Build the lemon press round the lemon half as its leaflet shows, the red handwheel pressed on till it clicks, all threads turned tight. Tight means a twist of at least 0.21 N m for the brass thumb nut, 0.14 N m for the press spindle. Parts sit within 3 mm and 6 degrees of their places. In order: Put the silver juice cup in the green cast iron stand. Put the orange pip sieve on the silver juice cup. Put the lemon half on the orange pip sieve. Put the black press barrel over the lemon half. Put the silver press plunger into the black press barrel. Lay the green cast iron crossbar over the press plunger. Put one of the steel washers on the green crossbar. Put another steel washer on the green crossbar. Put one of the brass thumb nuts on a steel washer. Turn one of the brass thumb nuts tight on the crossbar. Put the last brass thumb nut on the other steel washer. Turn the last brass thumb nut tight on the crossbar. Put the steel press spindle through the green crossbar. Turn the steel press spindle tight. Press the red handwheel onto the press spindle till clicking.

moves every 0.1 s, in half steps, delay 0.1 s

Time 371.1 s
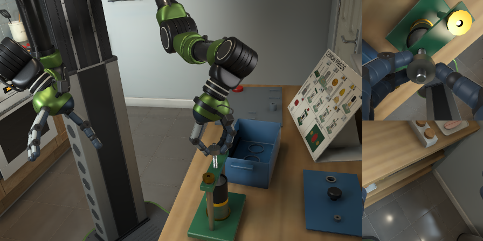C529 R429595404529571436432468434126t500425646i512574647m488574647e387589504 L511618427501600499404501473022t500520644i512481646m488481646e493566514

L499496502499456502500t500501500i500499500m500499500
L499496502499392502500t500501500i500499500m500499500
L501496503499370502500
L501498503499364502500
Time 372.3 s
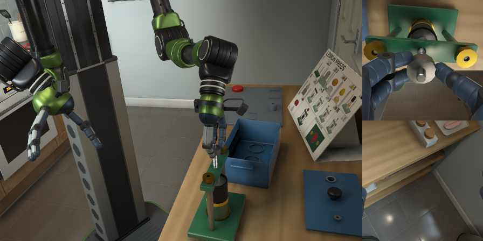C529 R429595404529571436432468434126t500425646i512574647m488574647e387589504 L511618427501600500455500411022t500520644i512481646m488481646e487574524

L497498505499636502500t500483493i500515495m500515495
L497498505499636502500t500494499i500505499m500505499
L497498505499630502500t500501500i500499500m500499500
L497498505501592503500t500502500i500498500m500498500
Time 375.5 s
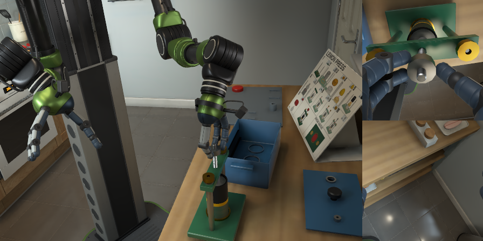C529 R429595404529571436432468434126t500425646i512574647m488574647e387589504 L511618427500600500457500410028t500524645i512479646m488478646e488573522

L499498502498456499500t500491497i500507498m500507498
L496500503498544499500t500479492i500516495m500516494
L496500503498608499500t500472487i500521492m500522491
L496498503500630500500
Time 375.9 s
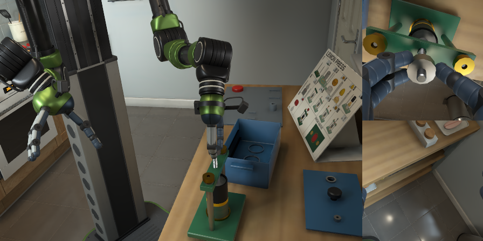C529 R429595404529571436432468434126t500425646i512574647m488574647e387589504 L511618427501600500473500404023t500521644i512481645m488480646e485576525

L495498504499636502500i500520492
L497498505499636502500t500478491i500518494m500518494
L497498505499636502500t500482493i500515495m500515495
L497496505499620502500t500487496i500510497m500511497
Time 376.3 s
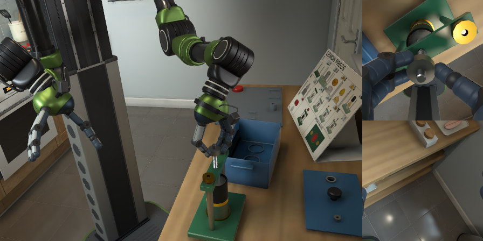C529 R429595404529571436432468434126t500425646i512574647m488574647e387589504 L511619427501600499411500454022t500520644i512482646m488480646e491568517

L497496505501544503500t500496499i500504499m500504499
L498498504501456503500t500501500i500499500m500499500
L501498503499392502500t500501500i500499500m500499500
L501498503497370501500
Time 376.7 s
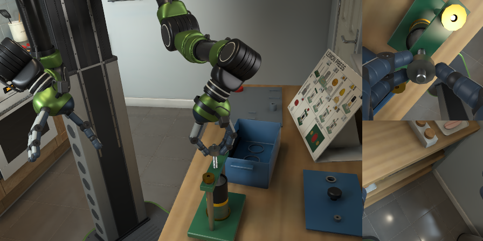C529 R429595404529571436432468434126t500425646i512574647m488574647e387589504 L511619427500600500408500461026t500522644i512480646m488478646e493566514

L501498503498364499500
L502498501498362499500t500501501i500499500
L503498499498362499500i500498500m500499500
L503498499496378500500t500502501m500502500
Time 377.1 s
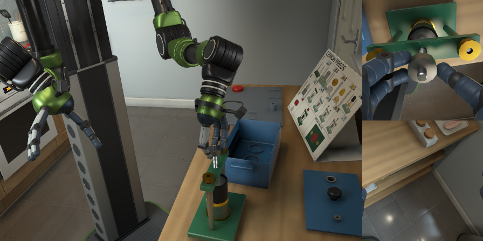C529 R429595404529571436432468434126t500425646i512574647m488574647e387589504 L511619427500600501466501406028t500524645i512479646m488478646e486574524

L500496500496456500500t500491497i500507498m500507498
L499496502498542499500t500480492i500516495m500516495
L498498504498606499500t500472487i500522492m500522492
L499498502498630499500t500478491i500517494m500517494
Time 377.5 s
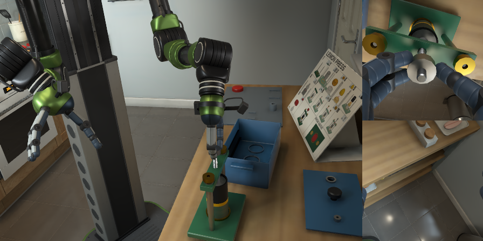C529 R429595404529571436432468434126t500425646i512574647m488574647e387589504 L511619427501600500464501407022t500521644i512482645m488481646e486574524

L498496504497636501500t500477490i500518493m500518493
L498496504499638502500t500482493i500514495m500514495
L498496504499638502500t500494498i500505499m500505499
L497496505501630503500t500501500i500499500m500499500
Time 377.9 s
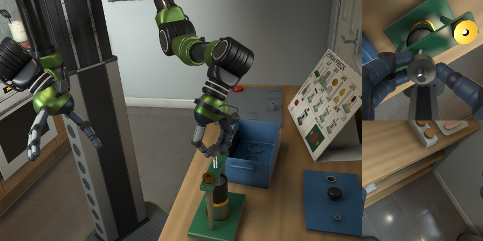C529 R429595404529571436432468434126t500425646i512574647m488574647e387589504 L511619427501600499411501454022t500521644i512482645m488481646e491569517

L497496505501590503500t500502500i500498500m500498500
L495496504501546503500
hold
hold
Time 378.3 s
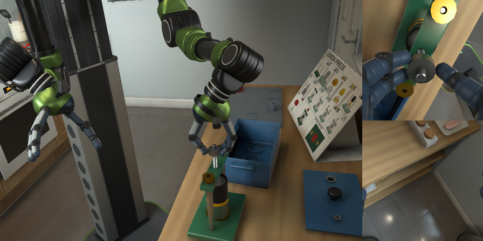C529 R429595404529571436432468434126t500425646i512574647m488574647e387589504 L511619427499600499400499503027t500523644i512479646m488478646e495559508

Lt500499500
L499498502500492500500t500498500i500502499m500502499
L502498501500454500500i500503499
L502498501500410500500t500499500
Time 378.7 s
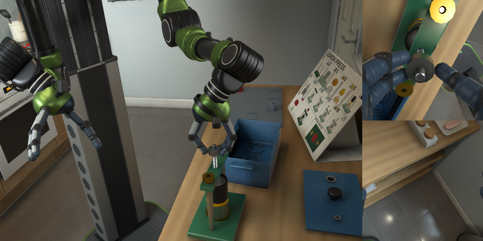C529 R429595404529571436432468434126t500425646i512574647m488574647e387589504 L511619427499600499400499495027t500522644i512479646m488478646e495560508

L501498503500378500500
L500498504498366499500
L500498504498364499500i500502500m500503500
L501498503498364499500t500501501i500499501m500500501
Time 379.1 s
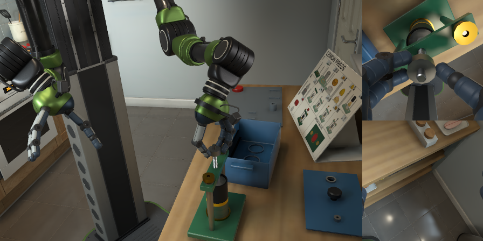C529 R429595404529571436432468434126t500425646i512574647m488574647e387589504 L511619427500600500424500435026t500523644i512480645m488479646e491568517

L502498501498364499500t500496499i500502500m500502500
L503498499498380499500t500490497i500506498m500506498
L500498500496456498500t500481492i500514495m500513495
L499498502498544499500t500474488i500520492m500520492
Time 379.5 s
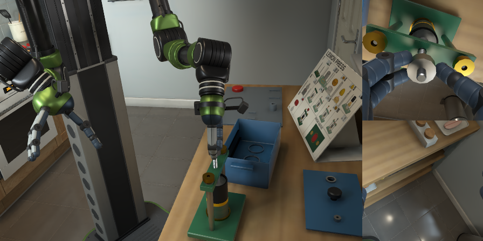C529 R429595404529571436432468434126t500425646i512574647m488574647e387589504 L511619427500600500491500400024t500521644i512480646m488479646e485576525

L498498504498608499500m500520492
L498498504499630502500i500521492m500520492
L498498504497636501500
L498498504499638502500t500477490i500519493m500518493
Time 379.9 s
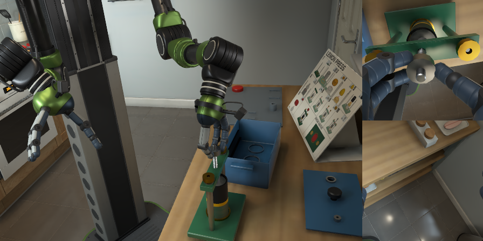C529 R429595404529571436432468434126t500425646i512574647m488574647e387589504 L511619427501600500438500422022t500520643i512481645m488481645e488573522

L498498504499638502500t500480492i500517494m500516494
L498496504501622503500t500485495i500512496m500512496
L498496504501544503500t500495499i500504499m500504499
L499496502499458502500t500501500i500499500m500499500
